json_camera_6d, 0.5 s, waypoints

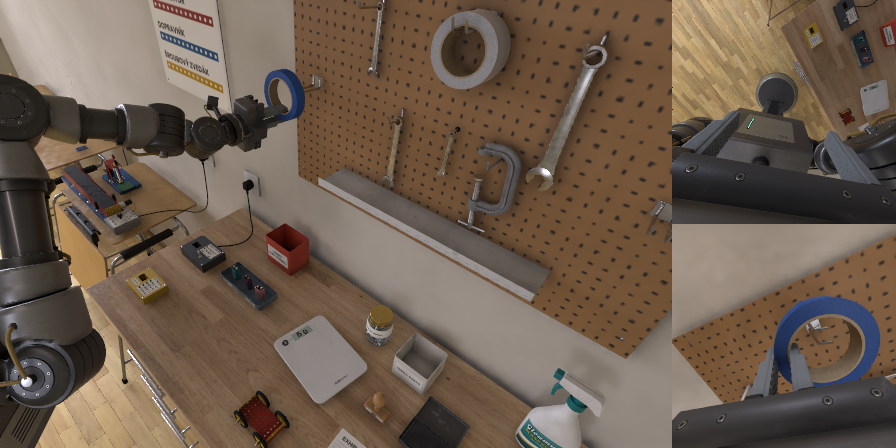R -131 -261 932, 67 -41 62, 20 -70 -68, 15. L -662 -174 588, -4 77 63, 100 0 6, 110. Camera 960, 3 -77 -63
{"right": {"position": [-0.131, -0.261, 0.932], "rotation": [-0.717, -0.580, 0.387, 0.198, -0.702, -0.684], "gripper": 0.015}, "left": {"position": [-0.662, -0.174, 0.588], "rotation": [-0.045, -0.633, 0.773, 0.998, 0.000, 0.057], "gripper": 0.110}}

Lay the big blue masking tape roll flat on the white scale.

{"right": {"position": [-0.130, -0.072, 0.914], "rotation": [-0.666, -0.600, 0.444, 0.477, -0.800, -0.364], "gripper": 0.000}, "left": {"position": [-0.663, -0.173, 0.587], "rotation": [-0.045, -0.634, 0.772, 0.998, -0.001, 0.057], "gripper": 0.110}}
